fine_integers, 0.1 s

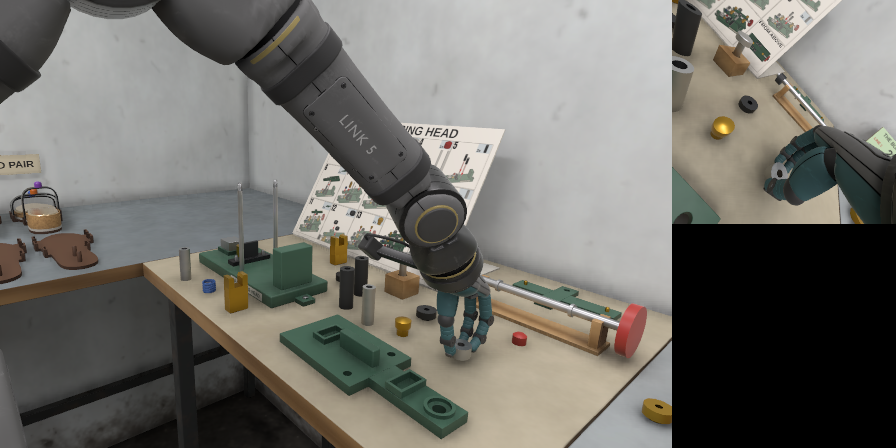R 604 -79 841, 0 0 -100, 100 0 0, 18, tips 14 24 104, 18 55 104, 3 54 105. Base. Camera 164 -355 1117, 63 73 -25, 76 -65 3
60437,-7932,84131,22207,22197,49,1839,1391,2357,10438,1790,5477,10449,302,5436,10499,0,0,0

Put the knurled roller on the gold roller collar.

60320,-6985,87975,22198,22200,49,345,1323,3095,10315,1801,5264,10428,344,4985,10350,-3,-5,1
